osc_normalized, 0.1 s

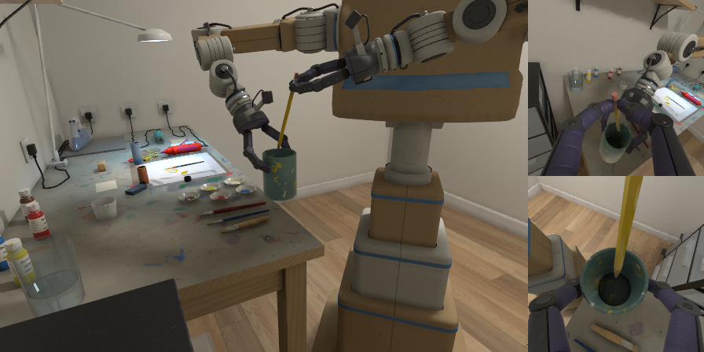R 330 -282 960, 21 62 -76, 95 -33 0, 68, tips 0 -45 146, 0 40 143. L 356 -229 1130, 18 -94 -29, -93 -26 26, 1, tips 0 9 146, 0 -9 146. Camera 971 -49 1185, -86 -36 -35, -37 93 -5

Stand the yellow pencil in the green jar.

[0.000, 0.000, 0.000, 0.000, 0.000, 0.000, 0.16, 0.000, 0.000, 0.000, 0.000, 0.000, 0.000, -0.013, -0.018, -0.106, 0.000, 0.000, 0.000, 1.00, 0.000, 0.000, 0.000, 0.000, 0.000, 0.000]
